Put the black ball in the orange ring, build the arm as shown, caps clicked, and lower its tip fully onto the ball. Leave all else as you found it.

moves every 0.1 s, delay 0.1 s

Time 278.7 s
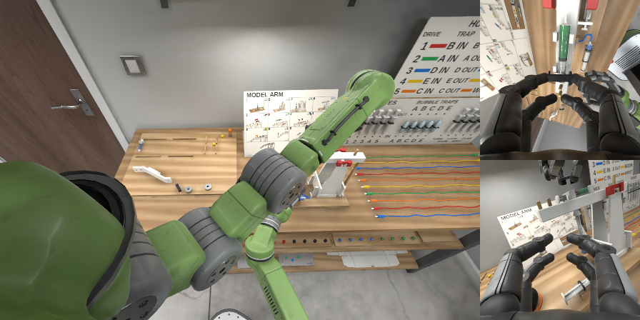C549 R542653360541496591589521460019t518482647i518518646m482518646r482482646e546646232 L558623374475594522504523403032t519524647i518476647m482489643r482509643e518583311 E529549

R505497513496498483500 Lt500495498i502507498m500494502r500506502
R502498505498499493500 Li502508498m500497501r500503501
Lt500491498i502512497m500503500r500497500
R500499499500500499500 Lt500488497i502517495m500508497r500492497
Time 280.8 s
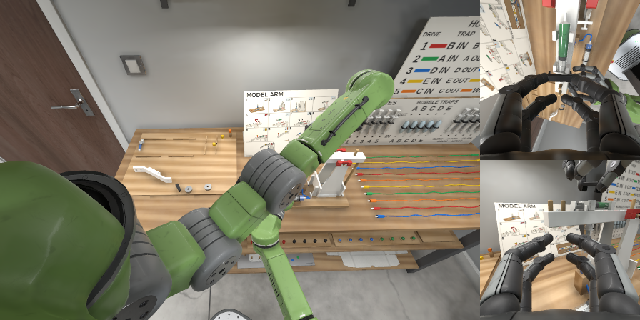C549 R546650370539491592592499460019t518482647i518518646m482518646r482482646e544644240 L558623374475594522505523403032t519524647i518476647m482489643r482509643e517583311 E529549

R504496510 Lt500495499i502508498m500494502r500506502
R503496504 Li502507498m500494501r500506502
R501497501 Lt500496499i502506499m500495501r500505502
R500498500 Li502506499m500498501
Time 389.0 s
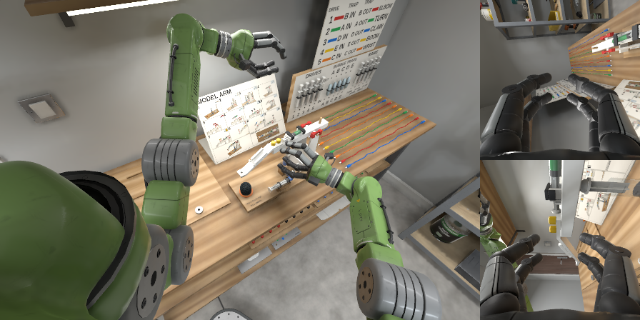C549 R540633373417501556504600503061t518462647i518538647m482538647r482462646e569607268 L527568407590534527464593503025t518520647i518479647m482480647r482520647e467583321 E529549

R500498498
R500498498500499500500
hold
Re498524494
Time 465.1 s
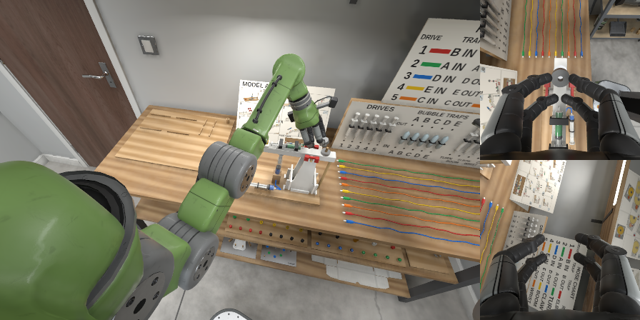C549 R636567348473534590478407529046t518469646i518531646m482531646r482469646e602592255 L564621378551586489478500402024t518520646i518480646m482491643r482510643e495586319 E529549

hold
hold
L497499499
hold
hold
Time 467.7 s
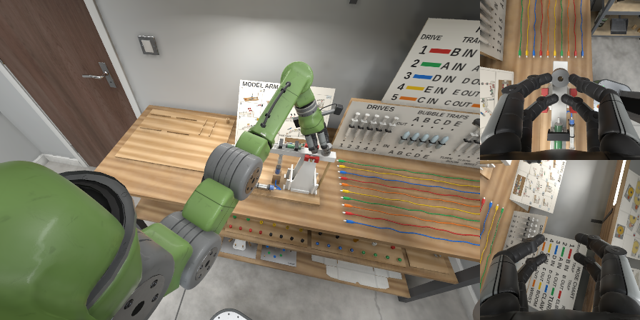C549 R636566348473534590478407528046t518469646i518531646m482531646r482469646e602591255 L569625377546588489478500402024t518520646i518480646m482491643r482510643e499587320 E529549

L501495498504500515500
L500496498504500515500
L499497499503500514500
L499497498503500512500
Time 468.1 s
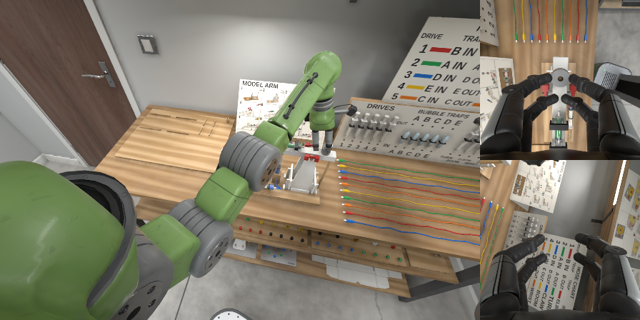C549 R636566348473534590478407528046t518469646i518531646m482531646r482469646e602591254 L569624377524597494478500402024t518520646i518480646m482491643r482510643e507579320 E529549

L499498498503500511500
L499499499503500509500
L500500499502500507500
L499503499501500504500
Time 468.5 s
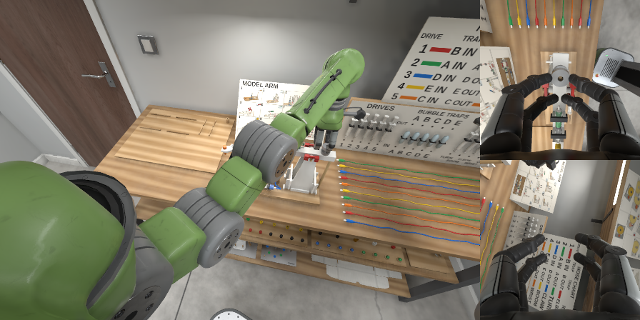C549 R636566348473534590478407528046t518469646i518531646m482531646r482469646e602591255 L569624377507600498478500402024t518520646i518480646m482491643r482510643e513573321 E529549

L498504499
L498505499
hold
hold
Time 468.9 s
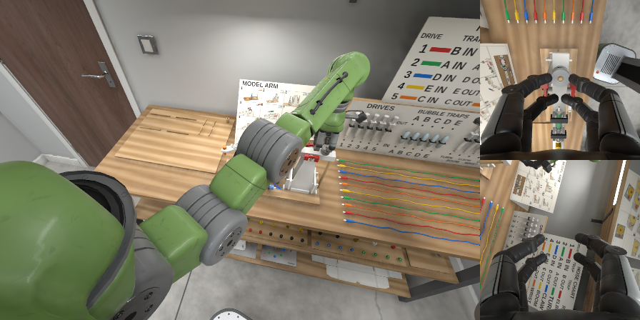C549 R636566348473534590478407528046t518469646i518531646m482531646r482469646e602591255 L569626377503600499478499402024t518520646i518480646m482491643r482510643e515573321 E529549

L498499498
hold
hold
Lt500495498i500507498
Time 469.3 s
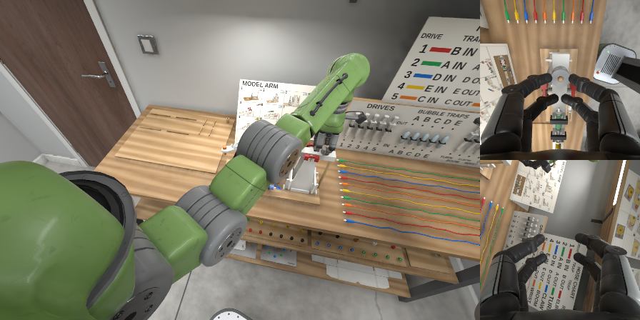C549 R636566348473534590478407528046t518469646i518531646m482531646r482469646e602591255 L569626377503600499478500402024t518520646i518480646m482491643r482510643e515574321 E529549

Lt500499500i500502500
Lt500501500i500499500m500499500r500501500
Lt500501500i500499500m500498500r500502500
Lt500502499i500498499m500497500r500503500
Lt500503499i500497499m500497500r500503500
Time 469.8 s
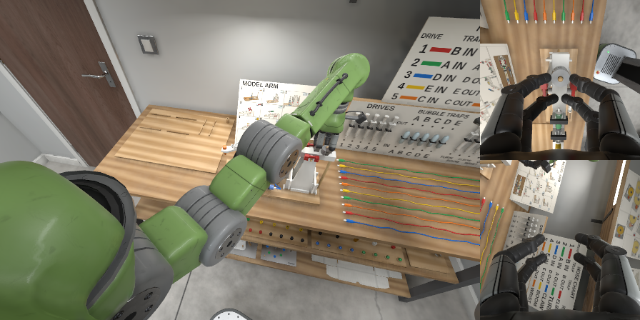C549 R636566348473534590478407528046t518469646i518531646m482531646r482469646e602591255 L569626377503600499478500402027t518522647i518479646m482490643r482510643e515574321 E529549

Lt500506500i500493500m500489502r500511502
L497500499t500504501i500495501m500487503r500513503
Lt500503501m500488503r500512503
Lm500492502r500508502
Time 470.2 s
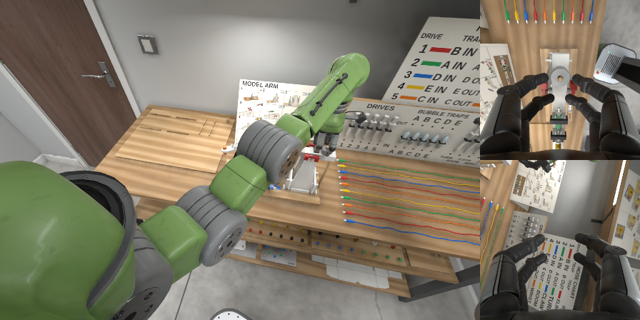C549 R636566348473534590478407528046t518469646i518531646m482531646r482469646e602591255 L569626377503600499478500402038t518527646i518473646m482481644r482519645e515574321 E529549

hold
Lm500497501
hold
Lm500499500r500501500
hold
L497494499t500502500i500498500m500498500r500503500
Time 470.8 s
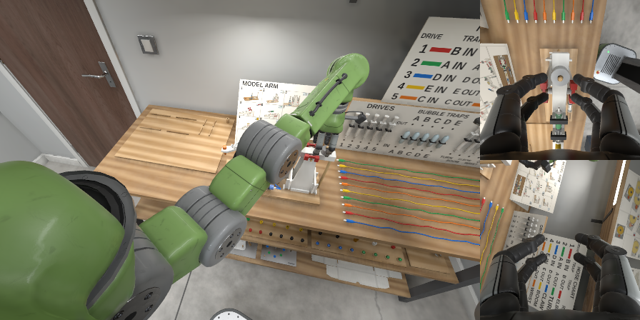C549 R636566348473534590478407528046t518469646i518531646m482531646r482469646e602591255 L569626377503600499478500402039t518528647i518472647m482472647r482527647e515574321 E529549

L494478501
L486468506499500501500i500498500m500498500
L469477515498500502500
L452491522498499503500
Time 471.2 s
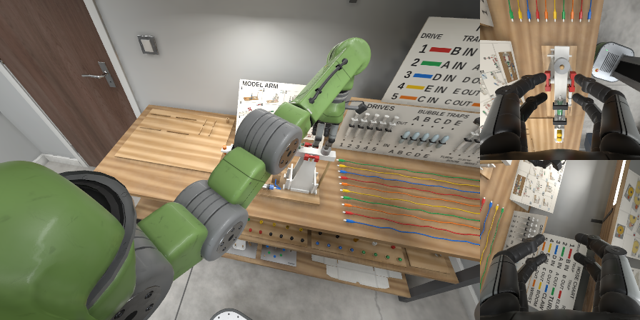C549 R636566348473534590478407528046t518469646i518531646m482531646r482469646e602591255 L565617379502600498478499402043t518530647i518471647m482471647r482530647e514568322 E529549

L443496519499500504500
L440497512500500505500
L440500505501500506500
L444502501503500507500
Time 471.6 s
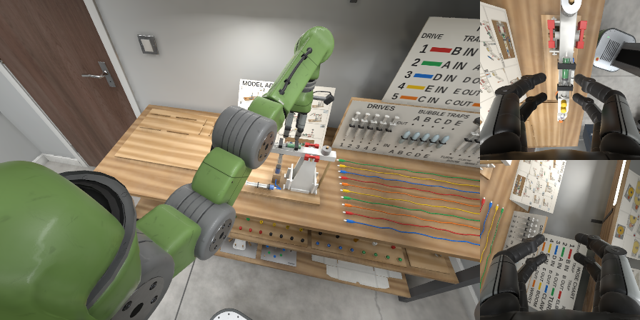C549 R636566348473534590478407529046t518469646i518531646m482531646r482469646e602591254 L541616387496600497479497402043t518530647i518470647m482470647r482530647e504568324 E529549

L454506500504501508500
L467509500503501508500
L481507500502500505500
L492504500501500503500
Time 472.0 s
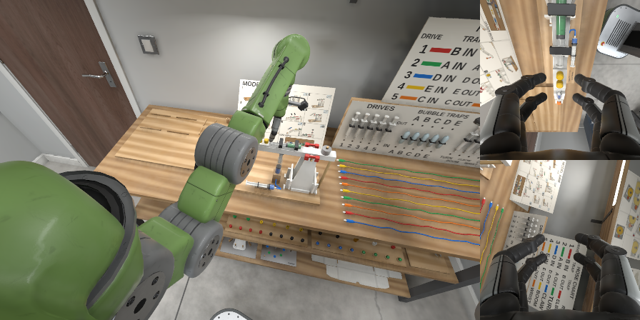C549 R636566348473534590478407528046t518469646i518531646m482531646r482469646e602591255 L524618388487599503478500403043t518530647i518470647m482470647r482530647e495575321 E529549

L496502500
Le503518505
hold
hold
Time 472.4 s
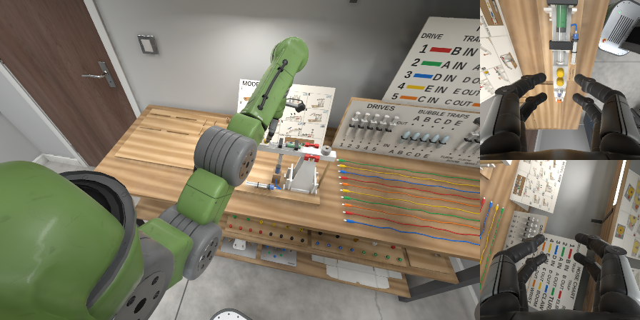C549 R636566348473534590478407529046t518469646i518531646m482531646r482469646e602591254 L522619388485599503478500403043t518530647i518470647m482470647r482530647e495576320 E529549

hold
L499513499
L499526499
L499529499
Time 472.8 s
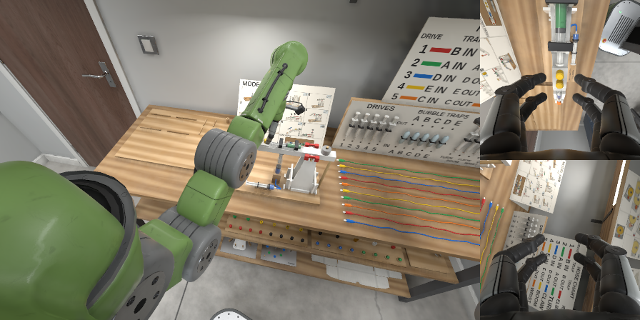C549 R636566348473534590478407528046t518469646i518531646m482531646r482469646e602591255 L522623388485599503478499403043t518530647i518470647m482470647r482530647e495577320 E529549

L499524499
L498514498501499500500
hold
L499499499
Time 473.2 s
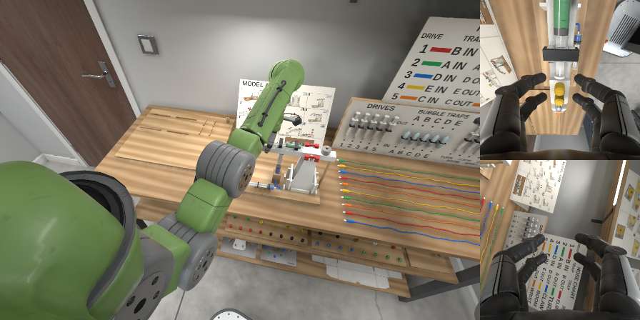C549 R636566348473534590478407529046t518469646i518531646m482531646r482469646e602591254 L522632387485599503479500402043t518530647i518470647m482470647r482530647e494585319 E529549

hold
hold
hold
hold
Lt500495500i500505500m500505500r500494500
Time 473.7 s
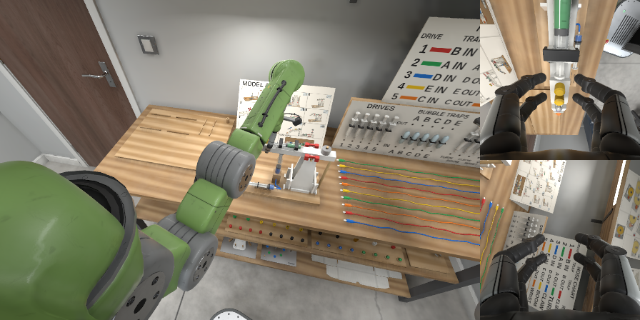C549 R636566348473534590478407528046t518469646i518531646m482531646r482469646e602591255 L522632388485599504479500402043t518530647i518470647m482470647r482530647e494585319 E529549

hold
Lt500495500i500505500m500505500
Lt500495500i500505500m500505500r500494500
Lt500495500i500505500m500505500
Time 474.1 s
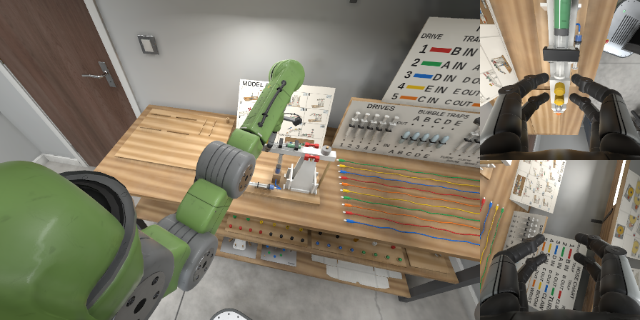C549 R636566348473534590478407528046t518469646i518531646m482531646r482469646e602591255 L522632388485599504479500402033t518524647i518475647m482475647r482525647e494585319 E529549

Lt500498499i500503499m500503499r500496499
Lt500494498i500509497m500509497r500491497
Lt500490496i500515495m500515495r500485495
Lt500488496i500516494m500516494r500483494
Lm500515495
Li500515495m500515495
hold
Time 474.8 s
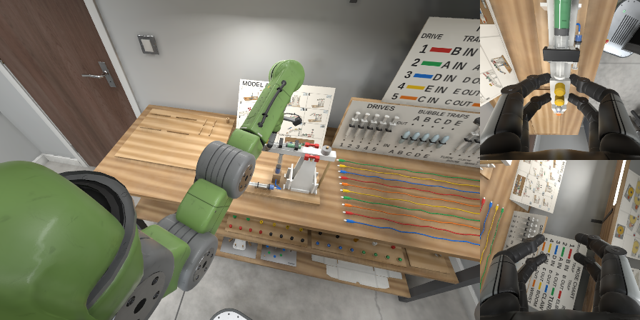C549 R636566348473534590478407528046t518469646i518531646m482531646r482469646e602591255 L522632388485599503479500402025t518520646i518479646m482479646r482520646e494585319 E529549

hold
L499499499500499500500
hold
L499499499500499500500
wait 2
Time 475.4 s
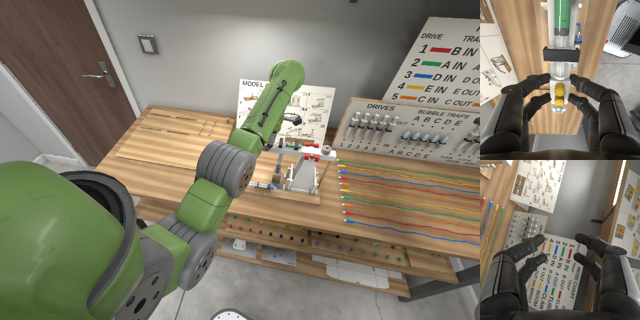C549 R636566348473534590478407528046t518469646i518531646m482531646r482469646e602591255 L522632388484599503480500402025t518520646i518479646m482479646r482520646e495585319 E529549

Lt500492497i500512496m500512496r500488496
Lt500497499i500504499m500504499r500496499
Lt500501500i500499500m500499500r500501500
Lt500501500i500499500m500499500r500501500
Lt500502500i500498500m500498500r500502500
Lt500502500i500498500m500498500r500502500
Lt500505500i500495500m500495500r500506500
L498499498t500505500i500495500r500506500
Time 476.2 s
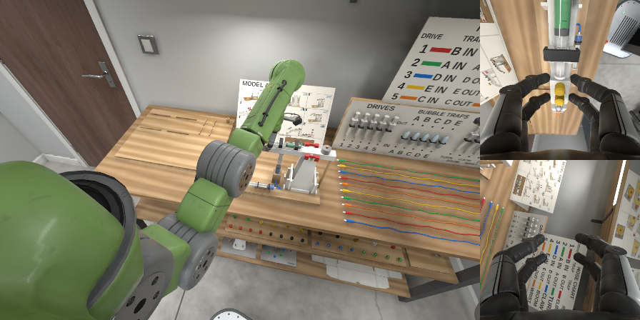C549 R636566348473534590478407528046t518469646i518531646m482531646r482469646e602591255 L522632388484599503480500402030t518523646i518477646m482476646r482523646e495585319 E529549

Lt500504500m500496500
hold
Lt500501500i500499500
hold
Le503508505
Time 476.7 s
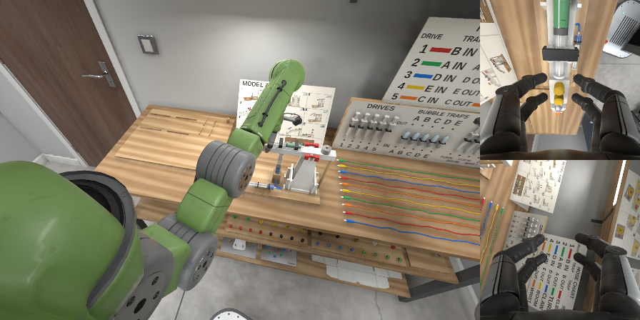C549 R636566348473534590478407528046t518469646i518531646m482531646r482469646e602591255 L522632388484599503480500402041t518528646i518472646m482472646r482529647e495585319 E529549

Le503508505
hold
hold
R478513502498502501500t500502500i500498500m500498500r500503500 L499484499
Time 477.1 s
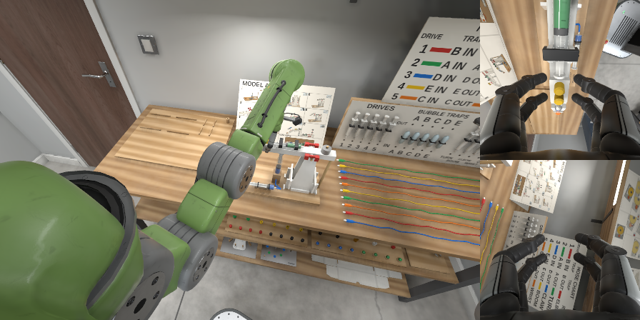C549 R636566348473534590478407528046t518469646i518531646m482531646r482469646e602591255 L522632388484599503480500402041t518529646i518472646m482471646r482529647e495586319 E529549

R457528505496505502500t500504500i500496500m500495500r500505500 L496468501500501498500
R448532506495506502500t500504500i500496500 L484463508500505492500
R447531505495505502500t500504500i500496500m500495500r500505500 L469465516501510486500
R447532505495505502500t500504500i500496500m500495500r500505500 L459468524503514480500
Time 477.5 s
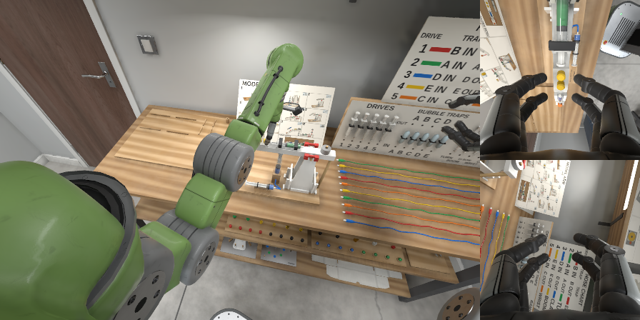C549 R622576350478537590483408534040t518472646i518528646m482527646r482473646e590601253 L520621389489599504477501403041t518529646i518472646m482471646r482529647e492579320 E529549

R449533505494505502500t500504500i500496500 L455472529506516477500
R450533505494505502500t500503500i500496500 L455476533509516476500
R451533504495506502500t500507498i500490497m500489497r500511497 L457479535513516476500
R452533503495506502500t500501500i500499500m500499500r500501500 L458483535517515477500
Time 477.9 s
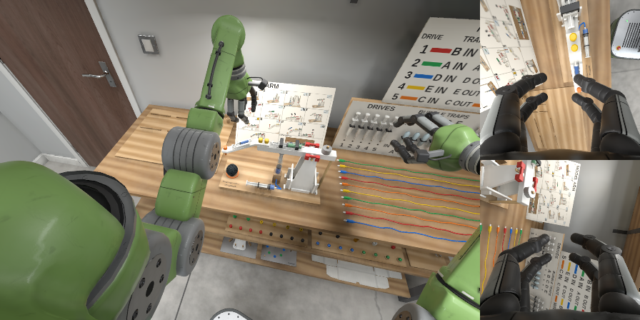C549 R601591352485544588488410543031t518477646i518524646m482523646r482478646e575613249 L504609402523597511459520411041t518529646i518472646m482471646r482529647e476579325 E529549

R452533502494505502500t500505499i500493498m500493498r500507498 L459486533520513478500
R451533502494505502500t500498502i500503502m500505502r500495502 L459486527523510479500
R451534502494506502500t500498501m500504501r500496501 L458486521526507481500
R453534502494506502500 L455484511528504484500
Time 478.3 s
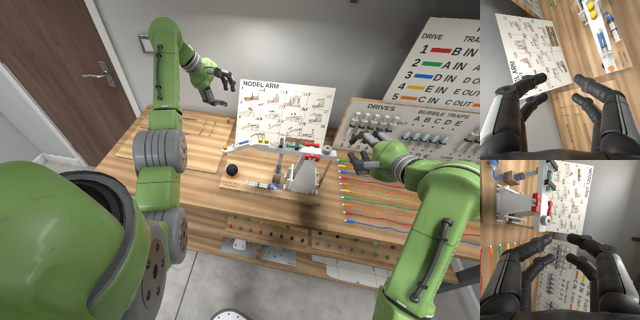C549 R579606353492551586495414551021t518481646i518518645m482517645r482483645e562621243 L486601417556578528455557431041t518529646i518472646m482471646r482529647e458585329 E529549

R454534502495506501500 L454481502529501486500
R454535503495505501500 L458480494526499489500
R454536504494505501500 L465482490521498492500
R455536506494505501500 L479489492514498496500
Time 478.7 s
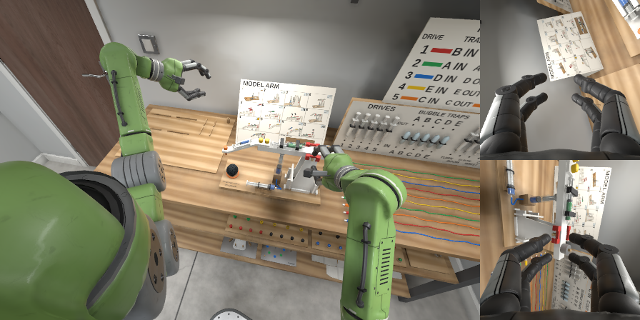C549 R559621355498558581501419558027t518478647i518522647m482522646r482478646e554625239 L467593420571549552468587463041t518529646i518472646m482471646r482529647e446597322 E529549

R456536507495505501500 L492496496506499498500
R456537508495505501500 L499499498502500499500
R456537510495505500500
R456537510495504500500
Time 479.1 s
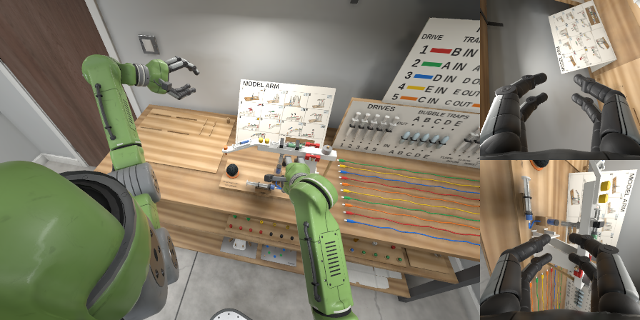C549 R539638359504565576507424565027t518478647i518522647m482522646r482478646e548627241 L461590419571538559472592474041t518529646i518472646m482471646r482529647e443601319 E529549

R457537510495504500500
R458537511495504500500
R458537511496504500500
R462534511496503500500
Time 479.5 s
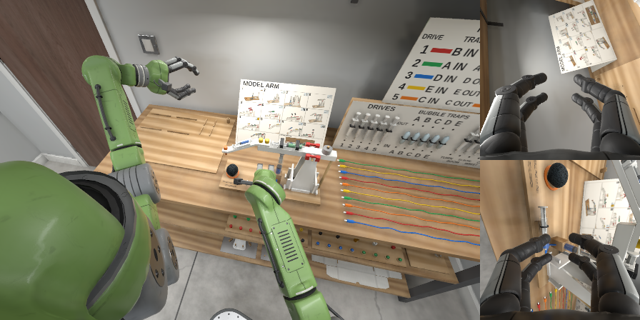C549 R520655364510571570512429570027t518478647i518522647m482522646r482478646e541626249 L461590418571538559472592474041t518529646i518472646m482471646r482529647e443602318 E529549

R467529510497503500500
R479519506498502500500 L501498498
R491509501
R498502499
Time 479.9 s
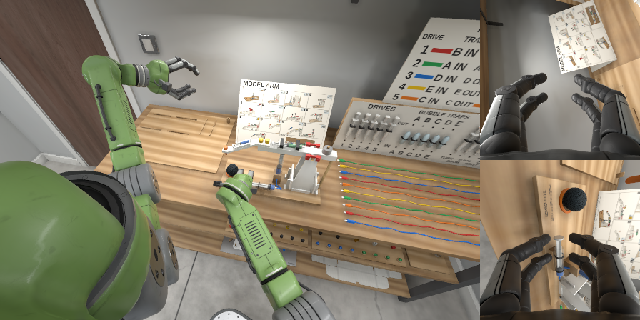C549 R506667368514574566514432572027t518478647i518522647m482522646r482478646e533624257 L461590418571538559472592474041t518529646i518472646m482471646r482529647e443602318 E529549

R500499499
R500499499
hold
hold
